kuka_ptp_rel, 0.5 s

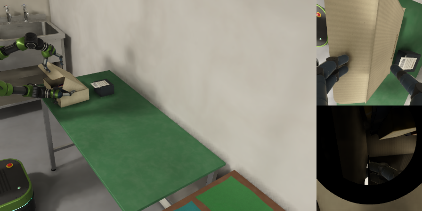R joints -24 -1 64 -99 -63 24, 596 -148 99, 99 5 -11, -5 100 0, 0, tips 0 -7 145, 12 7 146, -12 6 146. L joints -38 8 108 -35 -72 -141, 534 -26 239, 26 1 -96, 96 6 26, 79, tips 0 49 145, 12 -47 147, -12 -47 146. Torso joints 795. Base. Camera -20 -1814 1071, 54 66 -52, 80 -59 9

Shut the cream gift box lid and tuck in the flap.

L: PTP_REL {A1 -0.08, A2 -0.22, A3 0.07, A4 -0.23, A5 0.30, A6 0.20}
L: GRIP(82.6)
L: SET_index({index_x 0.0, index_y -1.5, index_z 0.2})
L: SET_middle({middle_x 0.0, middle_y 0.7, middle_z 1.0})
